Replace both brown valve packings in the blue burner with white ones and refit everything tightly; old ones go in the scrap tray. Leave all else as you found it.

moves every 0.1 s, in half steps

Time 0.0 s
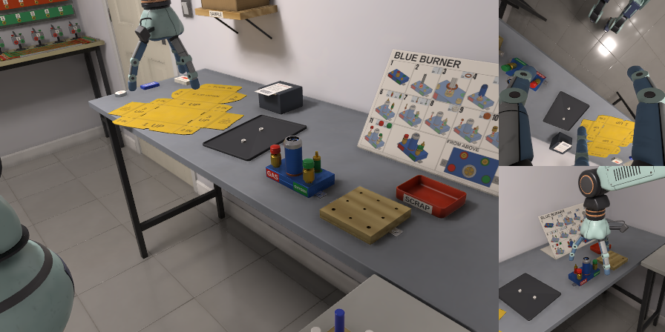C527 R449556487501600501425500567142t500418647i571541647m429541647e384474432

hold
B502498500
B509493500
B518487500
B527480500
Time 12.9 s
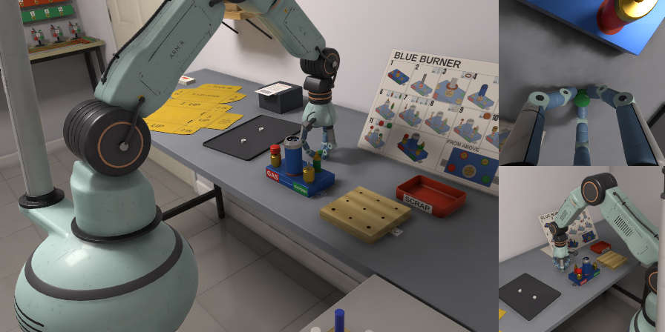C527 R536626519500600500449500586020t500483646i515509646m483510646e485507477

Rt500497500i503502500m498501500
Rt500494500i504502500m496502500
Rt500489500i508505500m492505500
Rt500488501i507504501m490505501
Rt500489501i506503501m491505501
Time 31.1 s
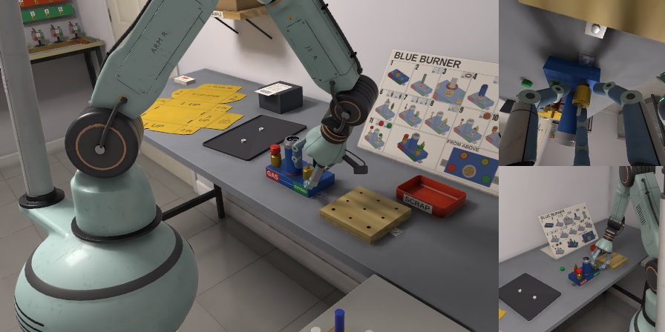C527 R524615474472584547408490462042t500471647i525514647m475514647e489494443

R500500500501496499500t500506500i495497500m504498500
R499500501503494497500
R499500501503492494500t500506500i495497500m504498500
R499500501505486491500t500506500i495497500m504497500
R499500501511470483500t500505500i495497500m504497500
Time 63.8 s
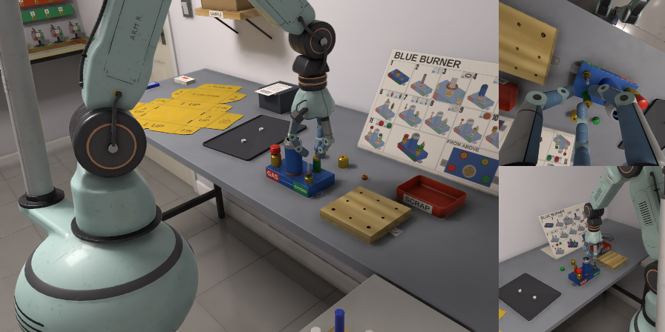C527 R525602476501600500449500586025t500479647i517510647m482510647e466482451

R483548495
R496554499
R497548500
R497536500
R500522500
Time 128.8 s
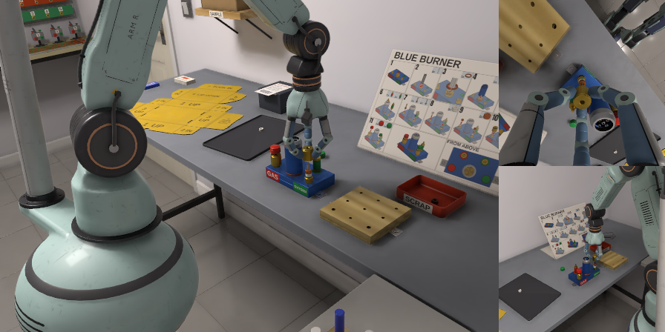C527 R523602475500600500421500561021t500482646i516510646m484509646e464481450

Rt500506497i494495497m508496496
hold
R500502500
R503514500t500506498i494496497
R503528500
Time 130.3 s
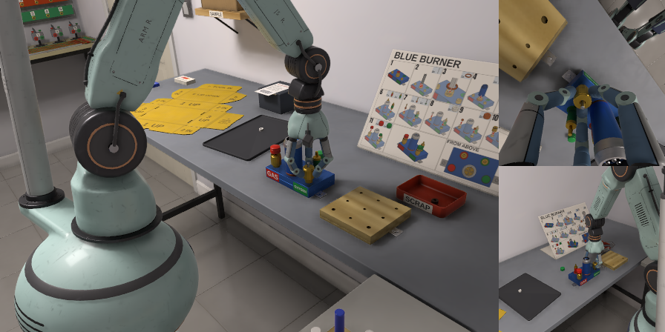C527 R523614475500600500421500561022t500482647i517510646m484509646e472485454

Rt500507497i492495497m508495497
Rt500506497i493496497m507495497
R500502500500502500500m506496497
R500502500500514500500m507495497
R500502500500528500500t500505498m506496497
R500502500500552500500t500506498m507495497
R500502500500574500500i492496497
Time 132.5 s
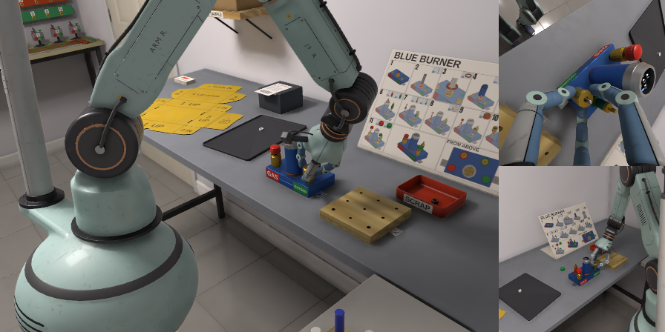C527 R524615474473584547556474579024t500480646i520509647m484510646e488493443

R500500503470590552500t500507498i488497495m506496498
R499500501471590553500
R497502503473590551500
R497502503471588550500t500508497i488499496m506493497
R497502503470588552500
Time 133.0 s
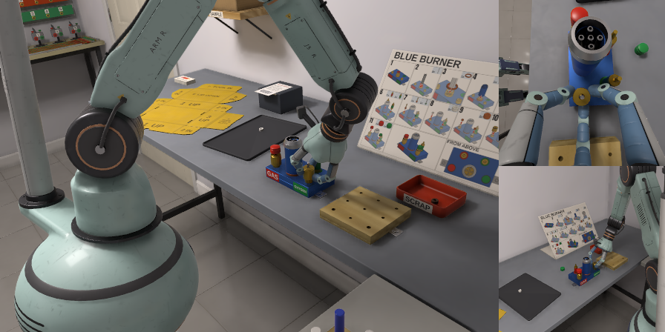C527 R524614474473584547596526510024t500479647i517510646m486512646e488493443

R499502504471588553500i491497496m503491498
R499502504473590551500i494496497m503490498
R499500504471590550500i496495498
R499500504471588550500
R499500504471588553500i498494499m505491497
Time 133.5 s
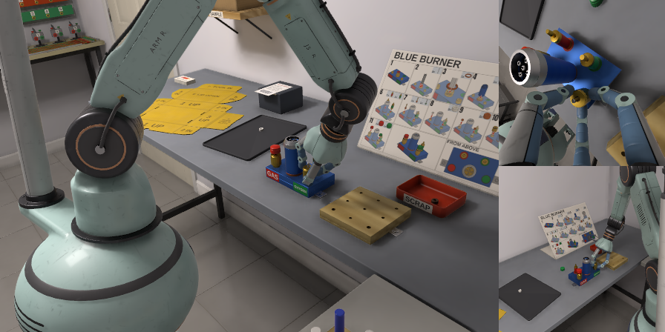C527 R524615474473584547558553438024t500478648i514511645m483510647e488493443

R499500501473588551500
R499500501470590552500
R499500501470590552500
R500500503471588550500t500509496i493496498m508495497
R500502503471588550500
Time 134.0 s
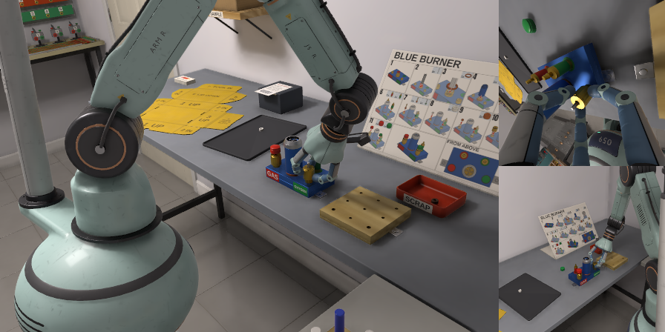C527 R524615474473584547459534415024t500480647i518509645m481508647e488493443

R497502503470590552500
R497502503471588550500
R497502503471588553500i491499498m509492495
R497500503471588553500
R500500503470590552500t500506498i490500497
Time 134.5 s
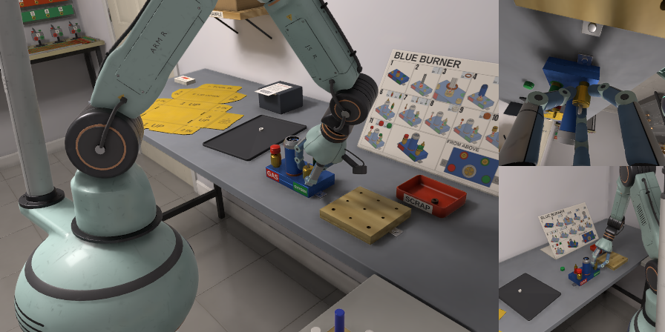C527 R524615474472584547405483474024t500482646i519509646m481510648e488494443

R499500501473582546500
R497500503484552529500
R497502503493520513500
Rt500505498m510492494
hold
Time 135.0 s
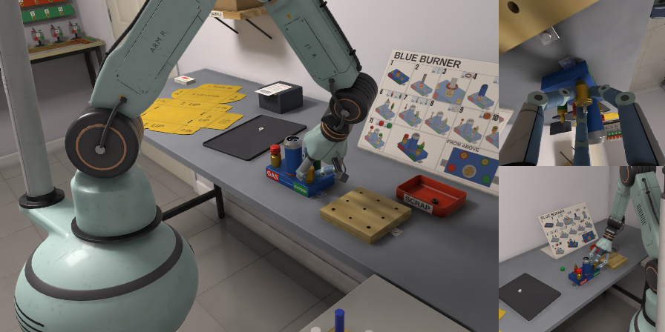C527 R524615474473584547409462516023t500482646i517511646m481510648e488493443

Rt500504499i493498497m507494496
R499502501503498500500t500501500i498499499m502498499
R499502501504494498500t500499500i501501500m499501500
R497502500504490496500t500497500i503502500m497502500
R499502499505484491500t500495500i504503500m496502500
R500500500510470484500t500491500i507504500m493504499
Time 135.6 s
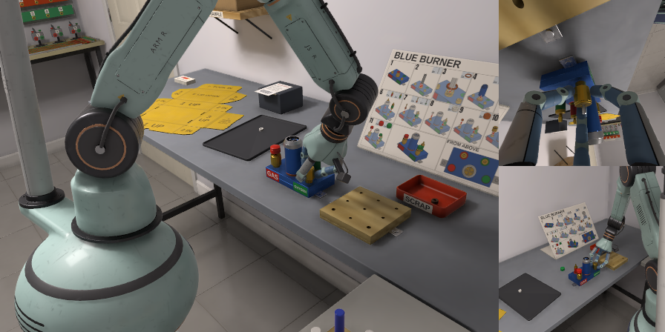C527 R524615474472584547407464509030t500478646i520512646m479512648e488494443

R500500500515454476500t500491500i505502500m495503499
R500500500520436464500t500495500m497502499
R500500500527422454500
R500500500530416451500m501500500
R500500500529412450500m501500500
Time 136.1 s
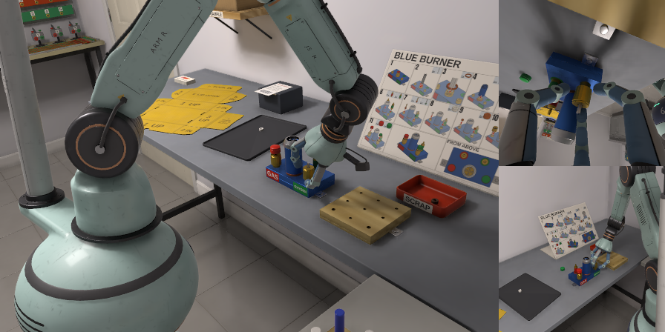C527 R523615474472584547415501448042t500471646i525514646m474515647e489494443

R500500500529412450500
R500500500530414451500
R501500499530414451500
R501500499530414451500
R500500500529414453500
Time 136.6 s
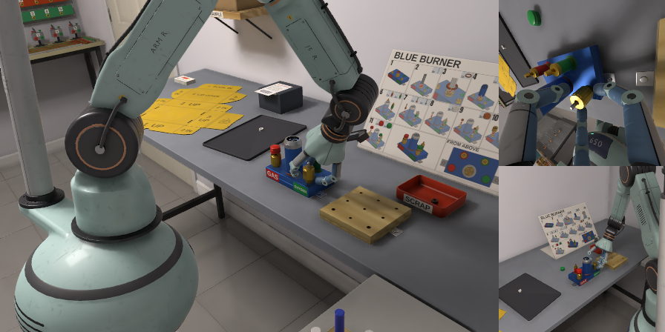C527 R524615474472584547479543412042t500471646i525514646m475515647e489494443

R500500500529412450500
R500500500529412450500
R500500500530412451500
R500500500530414451500
R500500500530414451500
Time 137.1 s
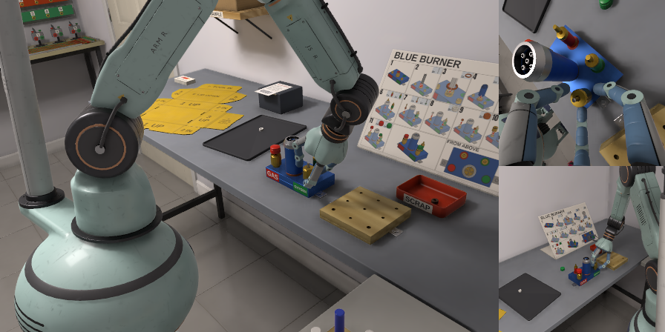C527 R524615474472584547572551453042t500471646i525514646m475515647e489494443

R500500500529414450500
R500500500529414450500
R500500500530412451500
R500500500530412451500
R500500500529412450500
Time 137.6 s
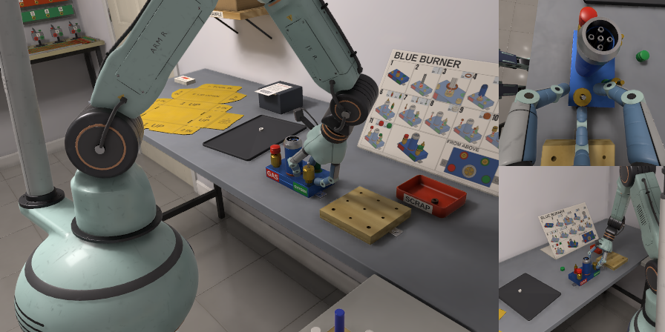C527 R524615474472584547593511536042t500471646i525514646m475515647e489494443

R500500500527414451500
R499500501529414453500
R500500500530412451500
R500500500530414451500
R500500500529412450500
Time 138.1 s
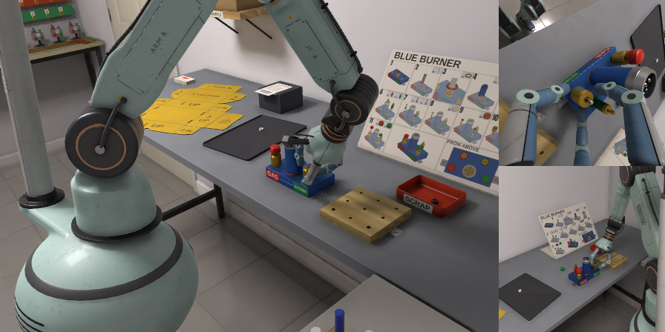C527 R524615474472584547541466585042t500471646i525514646m475515647e489494443

R500500500529414450500
R500500500527418454500
R500500500516450471500
R500500500507482490500
R500500500
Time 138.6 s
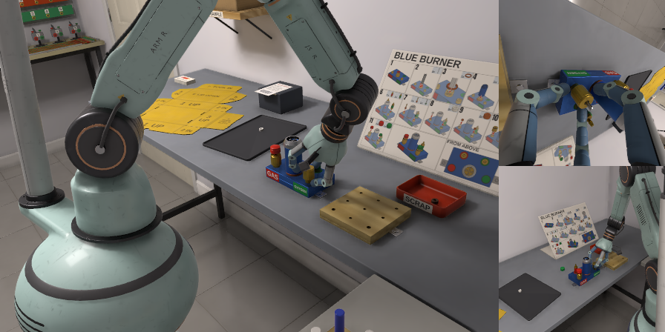C527 R524615474472584547470446578042t500471646i525514646m475515647e489494443

hold
Rt500504500i496498500m504497500
R499500501499502501500
R499500501497504503500i496498500m504497500
R499500501496510504500t500504500i496498500m505498500
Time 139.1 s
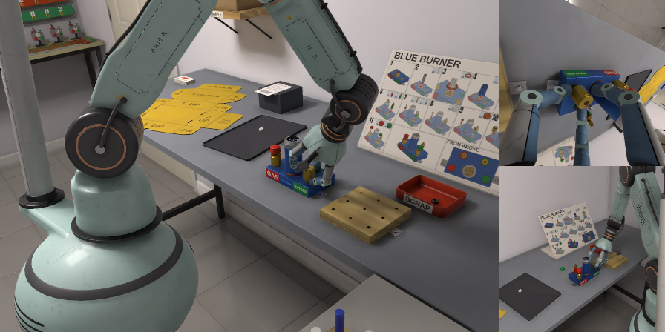C527 R523615474472584547471446579034t500474646i521513646m479512647e489494443

R501500501495516509500i496498500m505498500
R500500500490530516500t500504500i496497500m505498500
R500500500486544526500t500499500i496497500m504497500
R499500501480564536500i501500500m504497500
R499500501474578544500t500503499i496499498m503498498
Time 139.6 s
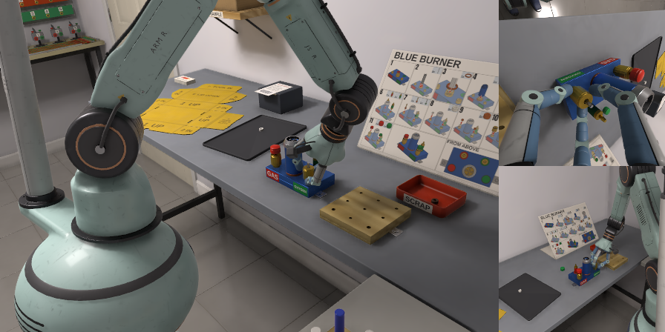C527 R523615474472584547510454588028t500475647i519510647m484510647e488494443

R500500500470586549500t500507498i492496496m507496496
R501502499470588552500t500508498i490495496m508494495
R501502499471588550500
R499500499471588550500t500505498i491497496m505493497
R499500499471588550500m504492497
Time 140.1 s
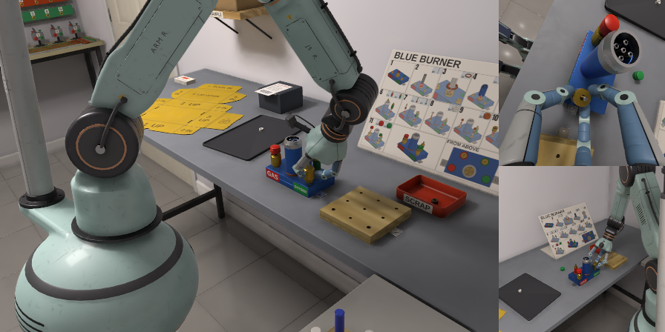C527 R524615474473584547589503546024t500478646i518508646m487514645e488494443

R497502500470588552500m503490497
R494502500471586550500i491499497m502488498
R494502500470588552500i493497497m504490498
R493502502471586550500
R493502504473588551500
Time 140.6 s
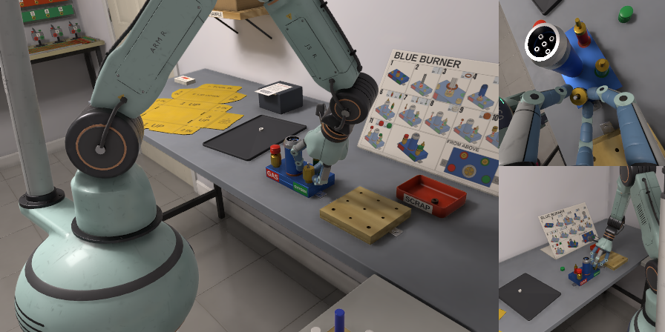C527 R524615474473584547581546464024t500476647i514509644m490517645e488493443

R493502504473588551500
R494502503471588553500
R496502504471588553500
R497500503471586550500
R496500504471586550500t500506498m505489496
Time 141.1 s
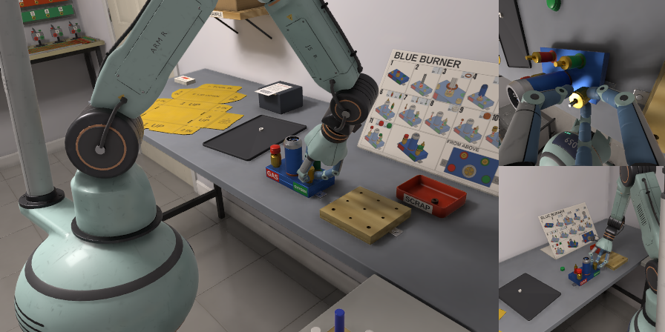C527 R524615474473584547502549413024t500477646i515509644m488515646e488494443

R496502504471588550500
R496502504471588550500i494498498m507493495
R496502507471588550500
R496502507473588551500
R497502506473586551500t500502499i491500498
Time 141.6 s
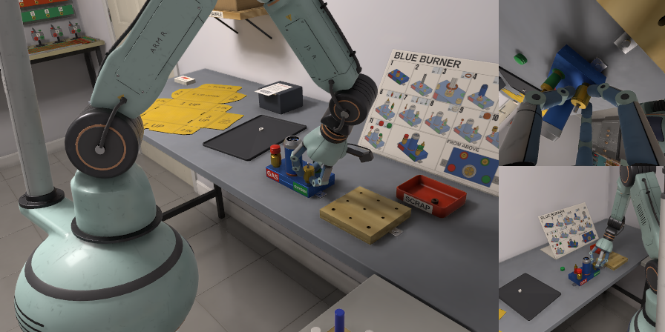C527 R523615474473584547422509438023t500480645i518507645m489516645e488494443

R499502504471588550500t500501500i490501498
R500500506471588550500i490502498
R502498504471588550500m506492496
R503498503473582546500t500501499i490498496
R504500501482552530500i490495495
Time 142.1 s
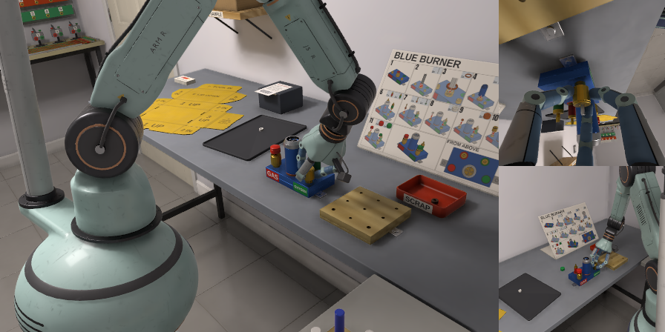C527 R523615474473584547406466507024t500478646i514513645m490517645e488494443

R503500500t500503499i492494496m506491496
hold
hold
R504500498501498499500t500502499i495495497m504494497
R504500498503496497500t500501500i498498499m501498499
R506500497504490496500t500499500i501501500m499500500
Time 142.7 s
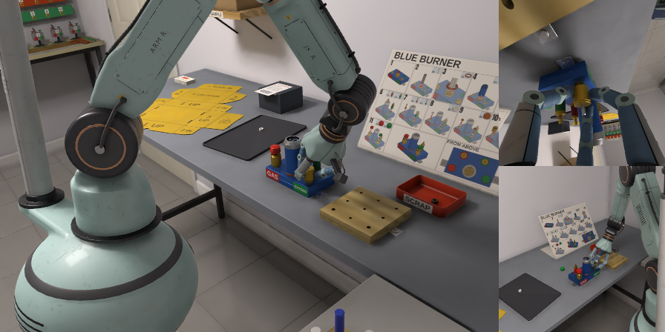C527 R523615474473584547409462515025t500478646i514512645m490517645e488494443

R506500497505484491500t500496500i503501500m497501500
R504500498511470483500t500494500i504502500m496502500
R501500499516454474500i508502500m490501500
R500500500520436464500i508501500m489501500
R500500500526422456500i506500501m490496501
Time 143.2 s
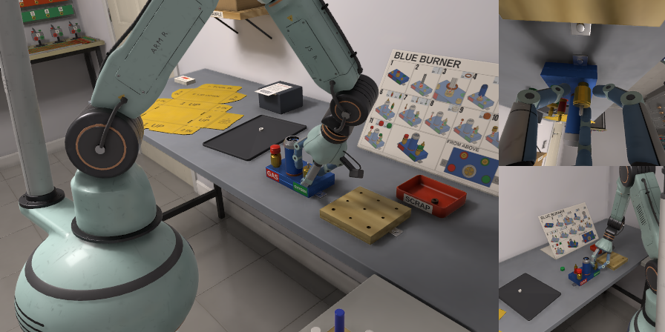C527 R524615474472584547406485470041t500472646i523515646m479520646e489494443

R500500500529416453500m495495501
R500500500530412451500
R500500500529414450500
R500500500530412448500
R500500500530414451500
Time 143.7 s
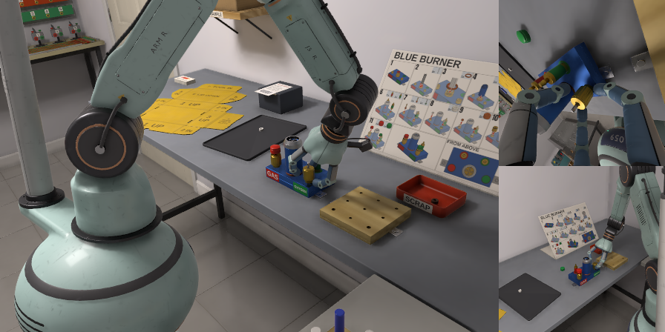C527 R524615474472584547462536415041t500471646i525515647m475515647e489494443

R500500500530414451500
R500500500529414453500
R500500500529412450500
R500500500529414450500
R500500500530414451500
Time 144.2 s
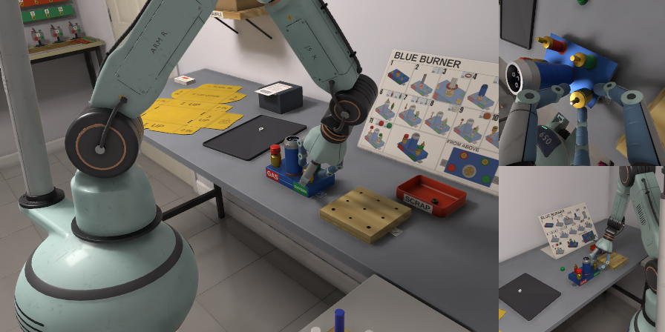C527 R524615474473584547552554434041t500471646i525515647m475515647e489494443

R500500500529414453500
R500500500530414451500
R500500500529412450500
R500500500529412450500
R500500500530414451500
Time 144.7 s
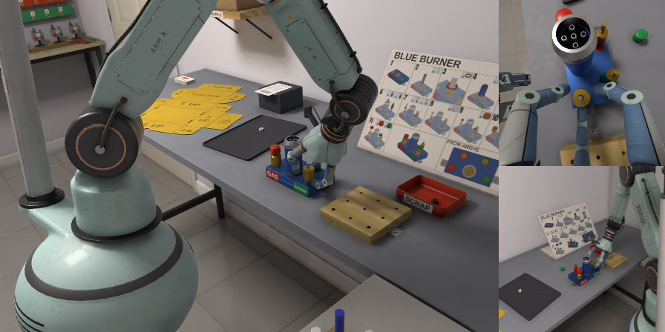C527 R524615474472584547596526510041t500471646i525515647m475515647e489494443

R500500500530412451500
R500500500529412450500
R500500500529412450500
R500500500530412451500
R500500500530412451500
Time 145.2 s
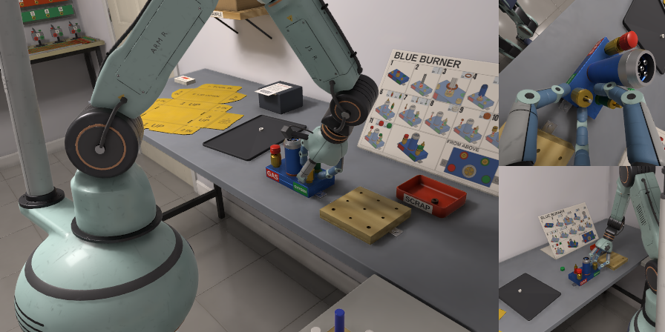C527 R524615474472584547557475578041t500471646i525515647m475515647e489494443

R500500500529414450500
R500500500529412450500
R500500500530414451500
R500500500527418454500
R500500500516450471500
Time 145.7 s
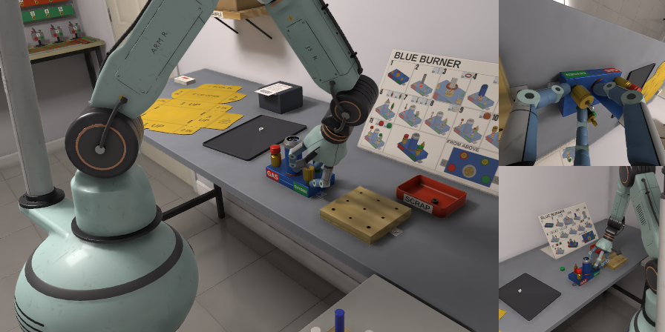C527 R524615474472584547474446580041t500471646i524515647m475515647e489494443

hold
R500500500501496499500
hold
hold
R500500500499504501500t500504501i496497500m504497500
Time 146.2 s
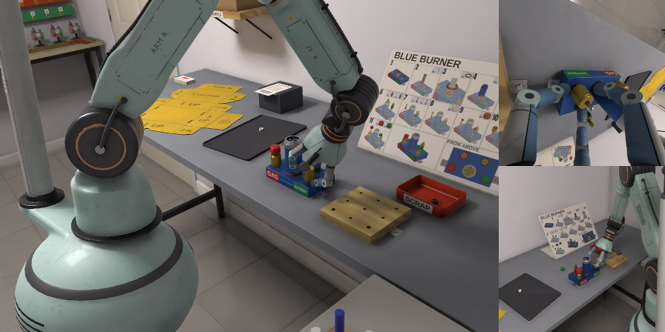C527 R524615474472584547470446578041t500471646i524515647m475515647e489494443

R499500501497506503500
R499500501496510504500t500504500i496497500m504497500
R499500501495516509500t500506500i496497500m505497500
R500500500490528516500t500501500i496497500m505497500
R500500500486544526500i496497500m505497500
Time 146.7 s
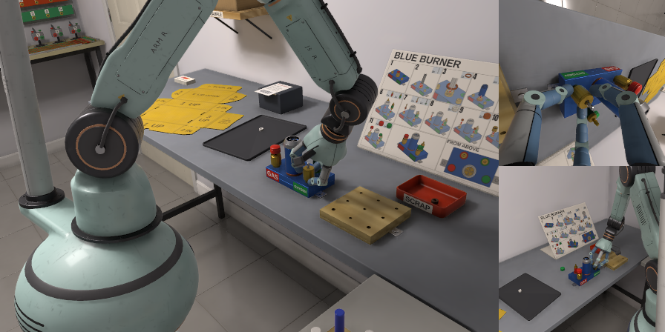C527 R524615474472584547490449585028t500476647i519511647m482510647e489494443

R499500501480564536500i499500500m505497500
R499500501474580544500m502499499
R500500500470586549500t500505498i494498497m504497497
R501502499471586550500t500509497i490495495m508494495
R500502500471588550500
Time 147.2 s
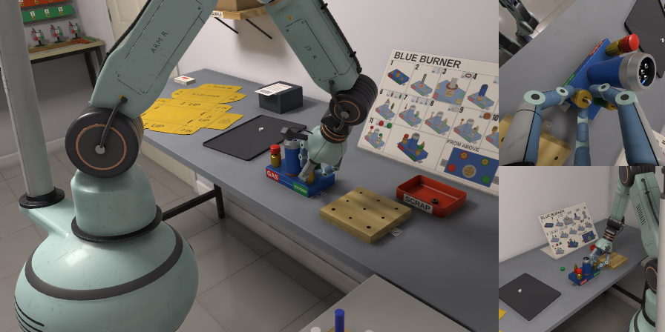C527 R524615475472584547568482571025t500479646i519509646m485511646e489494443

R499500499471588550500t500506498i490496496
R499500499471586550500i489497496
R497502500471586550500m506491497
R497502500471586550500i489498496
R496500502471586550500i492497497m504490498
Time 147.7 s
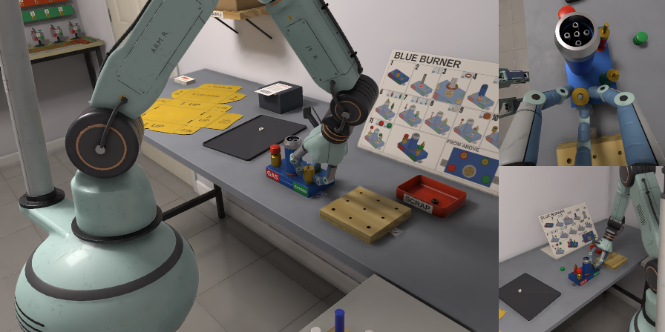C527 R524615474473584547596528505023t500478647i516510646m487513645e489494443

R496500504471586550500
R496500504470588552500t500507497i495496498m503489498
R496502504471586550500
R496502504471588550500i497496499m503487497
R497500506473590551500
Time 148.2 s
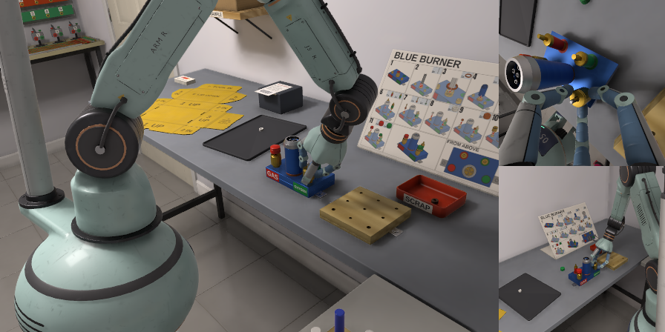C527 R524615474473584547547554430024t500477647i515511646m484510647e488494443

R499500504471588550500t500509496i496495498m506491496
R500502503470588552500t500507497i495494497m508494496
R499502504471588550500m510495495
R497502503473586549500
R497500503471588550500i493498498m509493495
